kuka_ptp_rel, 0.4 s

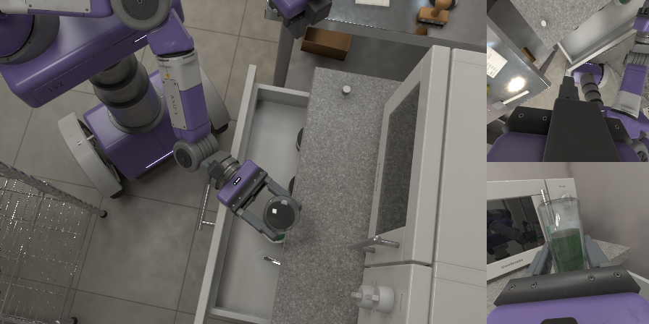R joints -61 109 -57 86 45 -63 -147, 627 106 235, 95 27 17, 27 -96 -3, 60. L joints 10 8 0 113 -23 58 3, 378 296 371, 0 0 -100, 0 -100 0, 0. Torso joints 281. Camera 675 -11 1040, -22 14 -97, 56 83 0

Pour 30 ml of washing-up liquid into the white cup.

R: PTP_REL {A1 1.71, A2 -0.74, A3 0.94, A4 -0.28, A5 -0.56, A6 -0.95, A7 4.12}
R: GRIP(50.0)
L: PTP_REL {A1 0.01, A2 0.16, A3 -0.01, A4 -0.17, A5 0.01, A6 0.05, A7 -0.02}
